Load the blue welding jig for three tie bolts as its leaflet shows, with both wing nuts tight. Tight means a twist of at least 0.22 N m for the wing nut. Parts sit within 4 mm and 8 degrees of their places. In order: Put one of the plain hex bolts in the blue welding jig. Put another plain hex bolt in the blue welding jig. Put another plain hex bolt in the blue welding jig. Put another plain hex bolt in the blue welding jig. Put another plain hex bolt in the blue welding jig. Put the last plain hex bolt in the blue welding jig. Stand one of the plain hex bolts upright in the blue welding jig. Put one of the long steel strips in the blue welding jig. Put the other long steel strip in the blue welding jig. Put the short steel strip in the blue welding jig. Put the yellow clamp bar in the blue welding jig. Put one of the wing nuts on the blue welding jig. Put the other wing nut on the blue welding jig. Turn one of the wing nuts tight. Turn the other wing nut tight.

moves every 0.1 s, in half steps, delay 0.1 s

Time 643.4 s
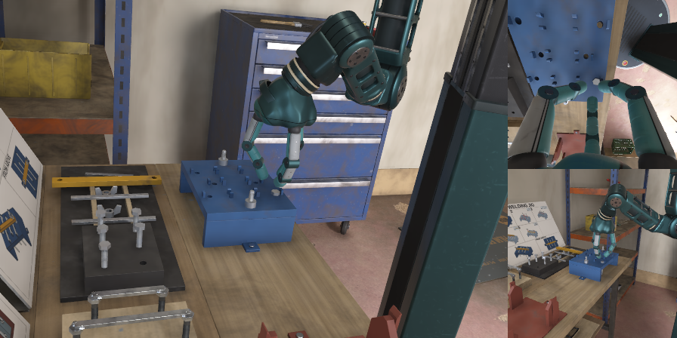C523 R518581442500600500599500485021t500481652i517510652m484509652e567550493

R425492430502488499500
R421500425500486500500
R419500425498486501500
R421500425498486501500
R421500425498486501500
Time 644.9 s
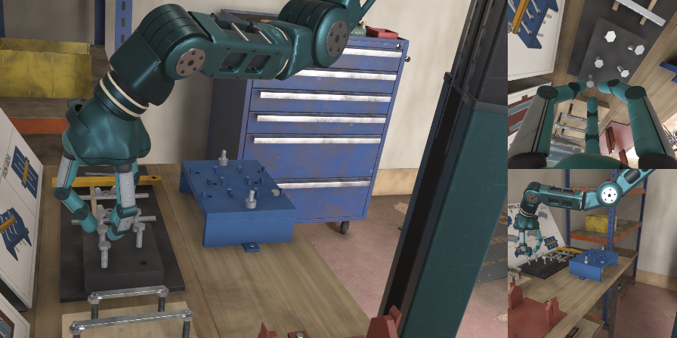C523 R463583391501600501598499517021t500481652i517510652m484509652e524523444

hold
hold
hold
hold
R500504500500486500500
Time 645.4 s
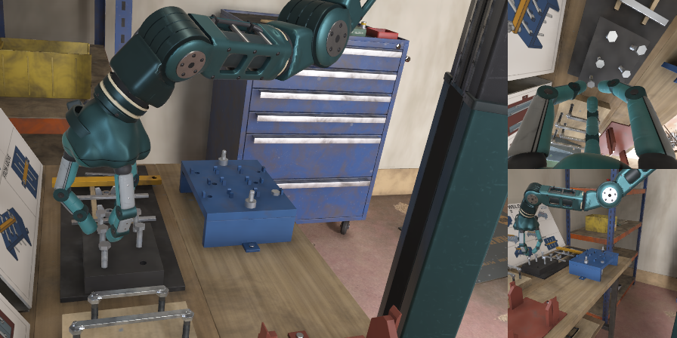C523 R463583391500600500599500517021t500481652i517510652m484509652e524524444

R499508498500472500500
R499512498500464500500
R499512498500462500500
R500512500500464500500
R500512500498466501500
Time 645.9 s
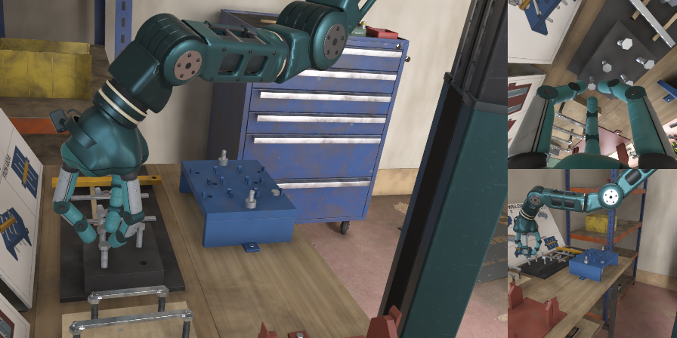C523 R463585391500600501590500544021t500481652i517510652m484509652e524525446

R500514500497474500500
R500516500499486498500
R500516500
R500514500
R500510500500500500500
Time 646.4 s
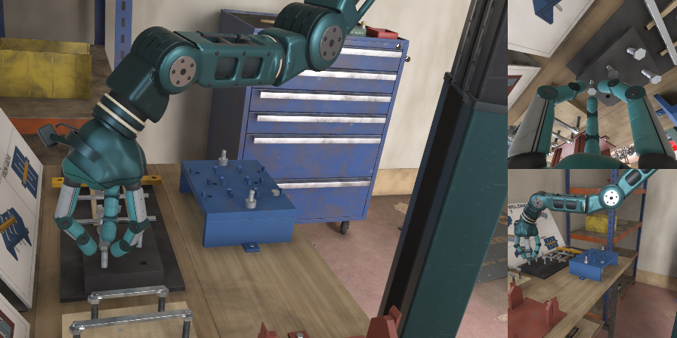C523 R463589391501600500582500558021t500481652i517510652m484509652e523526448

hold
hold
Rt500503500i498499500m502499500
Rt500505500i496498500m504498500
Rt500505500i496498500m504497500
Rt500504500i496498500m504498500
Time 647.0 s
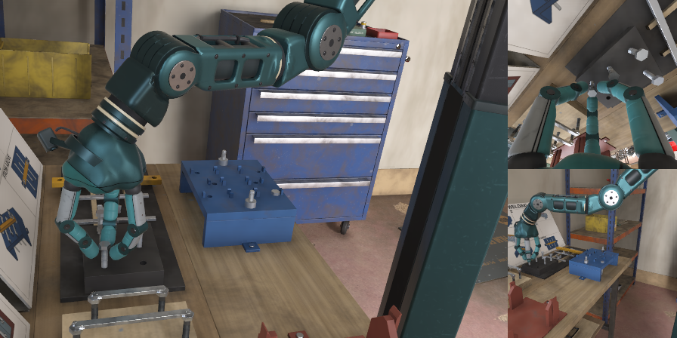C523 R463590391501600500582500558016t500484653i514508652m486508653e523526448

Rt500504499i496497498m505497498
Rt500510495i488493493m512493493
R500498500t500514492i482490488m518490488
R500488500500504500500t500512494i485491491m515491491
R500474500500508500500t500512494i485491491m515491491
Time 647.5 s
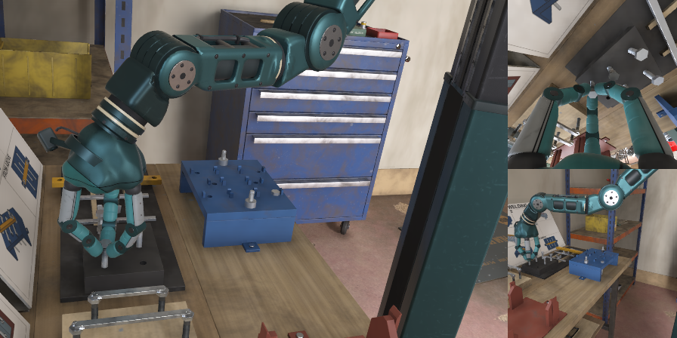C523 R463590391501600500582499557002t500490650i509505650m492505650e523526448

R500452500500514500500
R501436502500520500500
R506428510500524500500t500509495i488493493m512493493
R516430521500528500500i489493493m511494493
R529444539502532499500t500508496i490494494m510494494
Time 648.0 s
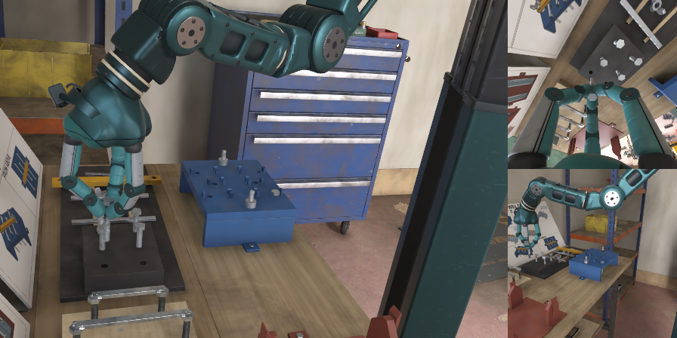C523 R464575392500600499591500542002t500490651i509505650m492505650e524526447

R540462558502534499500
R549482574502534499500m509494494
R555496585502532499500t500507496i491494495m509495495
R558502588503532500500i491494495m508495495
R558504588503532500500i492495495
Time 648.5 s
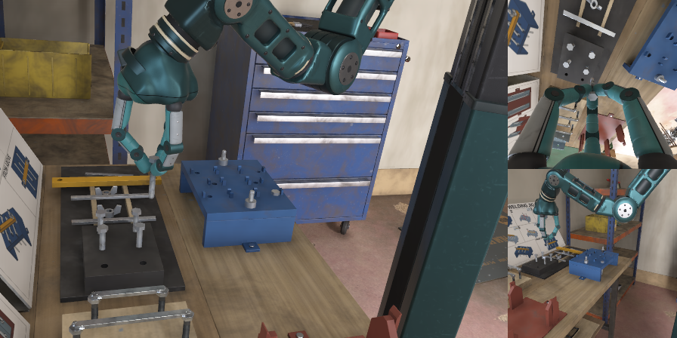C523 R476568410500600499599501513002t500490651i509505650m492505650e533536455

R558504585503530497500i492495495
R557504583503530497500i492495495m508495495
R551506577502528499500i492495495
R541508565502522499500i492494495
R527514543503514497500
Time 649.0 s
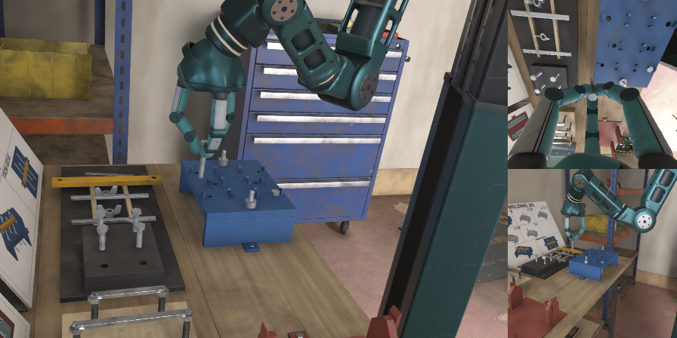C523 R491569431499600499599501486003t500490651i509505650m492505650e546545469

R513518521503508497500
R504512507
hold
hold
hold
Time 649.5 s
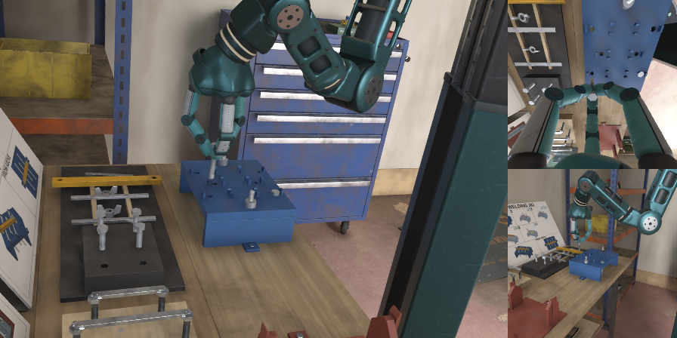C523 R493571435500600500598500481003t500490651i509505650m492505650e550547473

R500510503
R500518503i492494495m507495495
R500520503i492494495m507495495
R498516501i492494495m508495495
R500514503i492494495m508494495
R498512501t500508496i491493495m509494495
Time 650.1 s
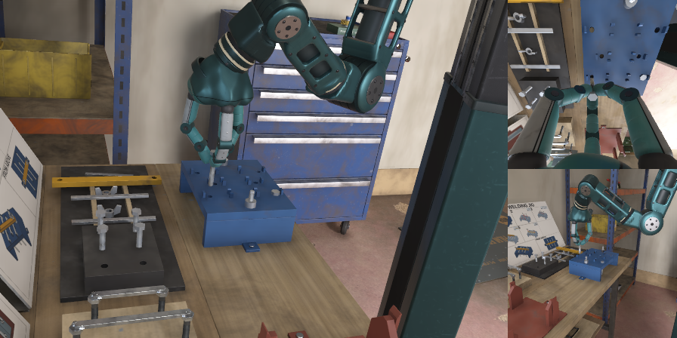C523 R493575436501600500598500481003t500490651i509505650m492505650e551548475

R500510500i491493495m509494495
R500508500i491493495m509494495
R500506500498500501500i492493495m508494495
R500506500t500507496i493494495m507495495
Rt500506497i493494496m507495496
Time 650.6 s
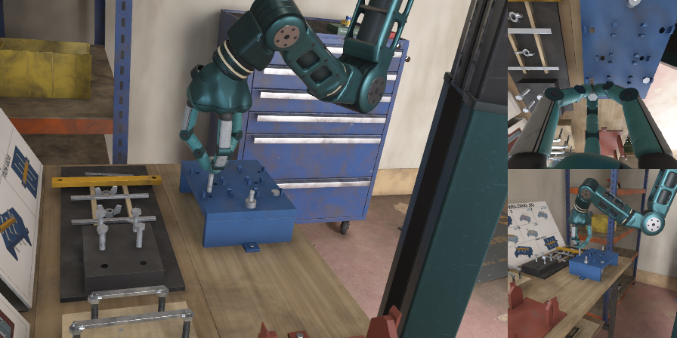C523 R493578436500600500598500481003t500490651i509505651m492505651e552548476

Ri494495496m506495496
Ri494495496m506495496
Ri494495496m506496496
R500502500t500505497i494495496m505496497
R500510500i495495496m505496497
R500518500t500506497i494495496m506495496
